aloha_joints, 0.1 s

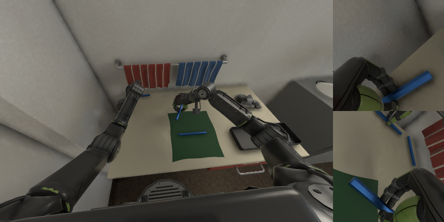R joints 45 37 -47 97 63 -65 -27, 526 -134 840, 17 -7 -98, 42 91 1, 11, tips 15 35 124, 24 61 125, 6 60 125, -10 42 56, -22 42 51. L joints 46 -1 -24 61 -22 -108 93, 584 201 795, 1 0 -100, -15 -99 -1, 11, tips 15 -33 124, 24 -59 125, 6 -60 125, -10 -42 56, -22 -42 51. Torso joints 393. Base. Head -6 50. Camera 100 -9 1357, 63 -6 -77, -10 -100 0
[0.796, -0.020, -0.426, 1.061, -0.377, -1.892, 1.625, 0.12, 0.015, -0.033, 0.124, 0.024, -0.059, 0.125, 0.006, -0.060, 0.125, -0.010, -0.042, 0.056, -0.022, -0.042, 0.051, 0.791, 0.651, -0.824, 1.690, 1.097, -1.143, -0.475, 0.11, 0.015, 0.035, 0.124, 0.024, 0.061, 0.125, 0.006, 0.060, 0.125, -0.010, 0.042, 0.056, -0.022, 0.042, 0.051, 0.393, 0.000, 0.000, 0.000, -0.099, 0.880]

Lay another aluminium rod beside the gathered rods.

[0.796, -0.020, -0.426, 1.063, -0.377, -1.893, 1.625, 0.00, 0.016, -0.044, 0.121, 0.023, -0.054, 0.123, 0.006, -0.054, 0.123, -0.010, -0.042, 0.056, -0.021, -0.041, 0.051, 0.730, 0.715, -0.814, 1.838, 0.977, -1.145, -0.255, 0.00, 0.016, 0.046, 0.121, 0.023, 0.056, 0.124, 0.006, 0.054, 0.123, -0.011, 0.043, 0.056, -0.022, 0.042, 0.051, 0.393, 0.000, 0.000, 0.000, -0.097, 0.879]
